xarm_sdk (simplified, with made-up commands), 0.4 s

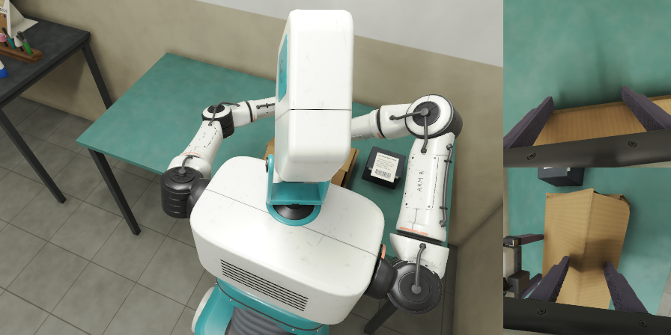R 453 51 152, 51 0 -86, -86 1 -51, 63. L 658 105 80, 38 0 -93, -1 -100 0, 122. Base. Camera -290 -77 1018, 58 26 -77, 42 -91 1
right.set_servo_cartesian([453.1, 50.6, 151.8, -149.6, 0.0, -90.5])
right.set_gripper_position(419)
left.set_servo_cartesian([657.5, 105.2, 79.9, 179.9, -22.3, -0.3])
left.set_gripper_position(809)
base.move(0.0, 0.0, 0.0)

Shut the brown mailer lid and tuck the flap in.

right.set_servo_cartesian([464.2, 51.0, 155.2, -149.5, 0.1, -90.5])
right.set_gripper_position(399)
left.set_servo_cartesian([656.2, 105.5, 77.9, 179.7, -21.9, -0.1])
base.move(0.2, 0.1, 0.0)
